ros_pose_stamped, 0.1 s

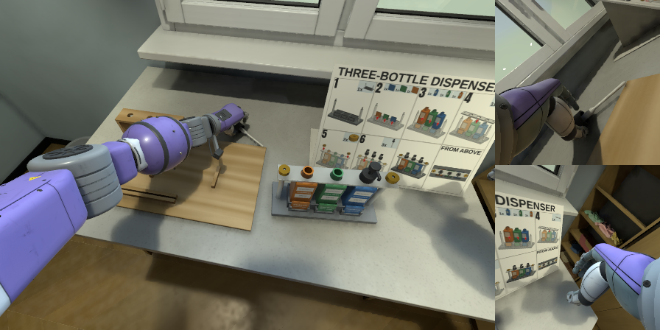R 398 -444 243, 1 0 -100, 37 -93 0, 39, tips 15 20 124, 24 73 125, 7 74 126, -10 40 66. L 698 60 27, 49 -15 -86, -62 63 -47, 23, tips 15 -20 124, 15 -74 125, 6 -43 74, -10 -40 66. Base. Head 3 54. Camera 147 4 574, 58 3 -81, 5 -100 0
right_pose: {position: {x: 0.3976, y: -0.4435, z: 0.2425}, orientation: {x: 0.982, y: 0.190, z: 0.004, w: 0.000}}
right_gripper: {position: 0.0387}
right_thumb: {thumb_x: 0.0153, thumb_y: 0.0198, thumb_z: 0.1245}
right_index: {index_x: 0.0242, index_y: 0.0729, index_z: 0.1252}
right_middle: {middle_x: 0.0067, middle_y: 0.0739, middle_z: 0.1256}
right_ring: {ring_x: -0.0099, ring_y: 0.0399, ring_z: 0.0659}
left_pose: {position: {x: 0.6976, y: 0.0603, z: 0.0275}, orientation: {x: -0.393, y: 0.880, z: -0.177, w: 0.199}}
left_gripper: {position: 0.0230}
left_thumb: {thumb_x: 0.0147, thumb_y: -0.0204, thumb_z: 0.1244}
left_index: {index_x: 0.0155, index_y: -0.0736, index_z: 0.1251}
left_middle: {middle_x: 0.0062, middle_y: -0.0433, middle_z: 0.0741}
left_ring: {ring_x: -0.0098, ring_y: -0.0402, ring_z: 0.0665}
base: {forward: 0.0000, left: 0.0000, turn_left: 0.000}
head: {pan: 0.051, tilt: 0.948}

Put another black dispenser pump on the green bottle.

right_pose: {position: {x: 0.3979, y: -0.4435, z: 0.2424}, orientation: {x: 0.982, y: 0.190, z: 0.004, w: 0.000}}
right_gripper: {position: 0.0385}
right_thumb: {thumb_x: 0.0154, thumb_y: 0.0199, thumb_z: 0.1245}
right_index: {index_x: 0.0240, index_y: 0.0734, index_z: 0.1252}
right_middle: {middle_x: 0.0067, middle_y: 0.0744, middle_z: 0.1256}
right_ring: {ring_x: -0.0099, ring_y: 0.0400, ring_z: 0.0650}
left_pose: {position: {x: 0.6978, y: 0.0603, z: 0.0266}, orientation: {x: -0.393, y: 0.880, z: -0.177, w: 0.199}}
left_gripper: {position: 0.0165}
left_thumb: {thumb_x: 0.0147, thumb_y: -0.0253, thumb_z: 0.1243}
left_index: {index_x: 0.0145, index_y: -0.0696, index_z: 0.1250}
left_middle: {middle_x: 0.0054, middle_y: -0.0433, middle_z: 0.0743}
left_ring: {ring_x: -0.0098, ring_y: -0.0409, ring_z: 0.0660}
base: {forward: 0.0000, left: -0.0001, turn_left: 0.000}
head: {pan: 0.049, tilt: 0.946}
